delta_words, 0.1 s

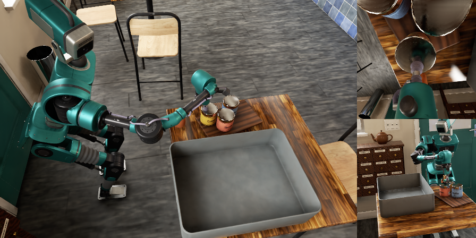R 110 823 713, 16 99 4, 19 1 -98, 40. Camera 915, -1 78 63, 100 2 0

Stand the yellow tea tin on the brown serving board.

R left 1 up 2 tipright 1
